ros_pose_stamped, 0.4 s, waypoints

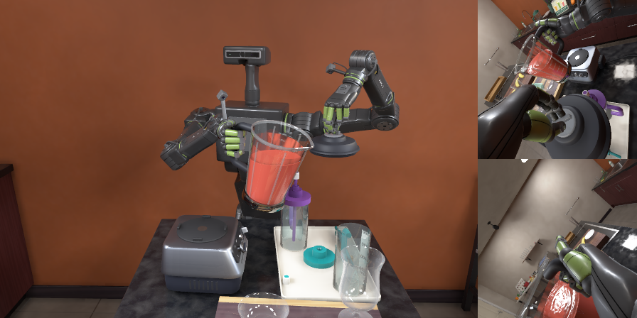R 637 178 1339, 32 95 4, 95 -32 -2, 0, tips 54 100 78, 22 38 64, 5 38 55, -12 37 53, -28 44 65. L 397 365 1312, 0 0 -100, -87 50 0, 4, tips 15 -41 124, 24 -59 125, 6 -60 125, -10 -43 56, -22 -42 51. Base. Camera 1589 436 1604, -90 -29 -31, -30 95 -1
right_pose: {position: {x: 0.6368, y: 0.1783, z: 1.3385}, orientation: {x: -0.568, y: -0.398, z: -0.582, w: 0.425}}
right_gripper: {position: 0.0000}
right_thumb: {thumb_x: 0.0539, thumb_y: 0.0999, thumb_z: 0.0779}
right_index: {index_x: 0.0216, index_y: 0.0378, index_z: 0.0638}
right_middle: {middle_x: 0.0050, middle_y: 0.0383, middle_z: 0.0549}
right_ring: {ring_x: -0.0121, ring_y: 0.0372, ring_z: 0.0532}
right_little: {little_x: -0.0285, little_y: 0.0435, little_z: 0.0651}
left_pose: {position: {x: 0.3972, y: 0.3646, z: 1.3122}, orientation: {x: -0.500, y: 0.866, z: 0.000, w: 0.001}}
left_gripper: {position: 0.0040}
left_thumb: {thumb_x: 0.0149, thumb_y: -0.0405, thumb_z: 0.1243}
left_index: {index_x: 0.0237, index_y: -0.0588, index_z: 0.1254}
left_middle: {middle_x: 0.0060, middle_y: -0.0602, middle_z: 0.1247}
left_ring: {ring_x: -0.0099, ring_y: -0.0430, ring_z: 0.0561}
left_little: {little_x: -0.0220, little_y: -0.0421, little_z: 0.0508}
base: {forward: 0.0000, left: 0.0000, turn_left: 0.000}

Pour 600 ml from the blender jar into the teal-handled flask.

right_pose: {position: {x: 0.6354, y: 0.1772, z: 1.3444}, orientation: {x: -0.562, y: -0.392, z: -0.588, w: 0.431}}
right_thumb: {thumb_x: 0.0544, thumb_y: 0.1001, thumb_z: 0.0780}
right_index: {index_x: 0.0225, index_y: 0.0401, index_z: 0.0596}
right_middle: {middle_x: 0.0053, middle_y: 0.0409, middle_z: 0.0543}
right_ring: {ring_x: -0.0119, ring_y: 0.0386, ring_z: 0.0522}
right_little: {little_x: -0.0286, little_y: 0.0440, little_z: 0.0648}
left_pose: {position: {x: 0.3961, y: 0.3635, z: 1.3134}, orientation: {x: -0.500, y: 0.866, z: -0.001, w: 0.002}}
left_gripper: {position: 0.0000}
left_thumb: {thumb_x: 0.0174, thumb_y: -0.0567, thumb_z: 0.1182}
left_index: {index_x: 0.0220, index_y: -0.0488, index_z: 0.1218}
left_middle: {middle_x: 0.0056, middle_y: -0.0525, middle_z: 0.1216}
left_ring: {ring_x: -0.0101, ring_y: -0.0425, ring_z: 0.0560}
left_little: {little_x: -0.0216, little_y: -0.0422, little_z: 0.0507}
base: {forward: -0.0001, left: 0.0010, turn_left: 0.055}
